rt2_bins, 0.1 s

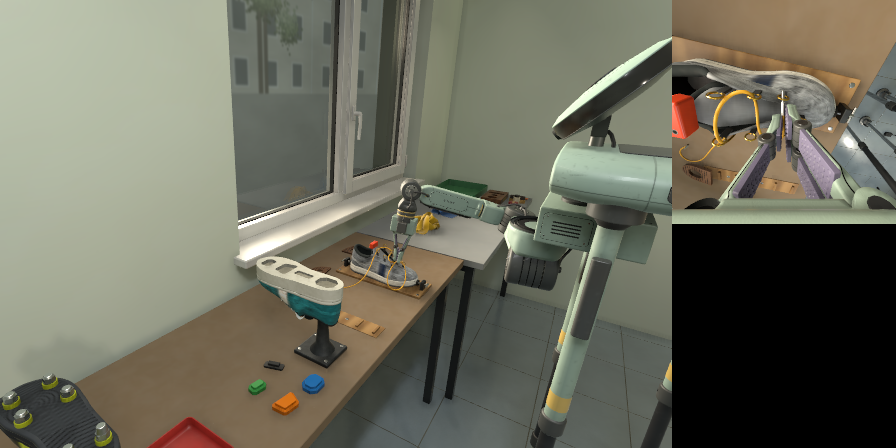R 663 -198 869, 5 12 -99, -98 -20 -7, 3. Base. Camera 157 1003 1439, 51 -79 -33, -83 -55 3

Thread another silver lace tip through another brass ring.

0 129 128 127 119 126 115 255 128 128 128
